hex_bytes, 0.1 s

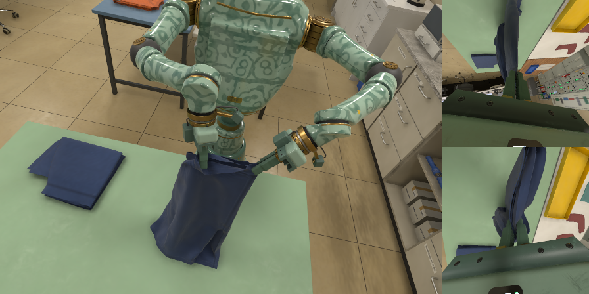R 30 553 440, 11 96 -26, 25 -28 -93, 7. L 170 537 424, -69 71 -15, -14 -32 -94, 4. Base. Camera 1756, 10 74 67, 99 -14 0

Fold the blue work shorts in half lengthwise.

84C7D280F80F816855EEA82F7BB7D78237F67DBFFF800800800
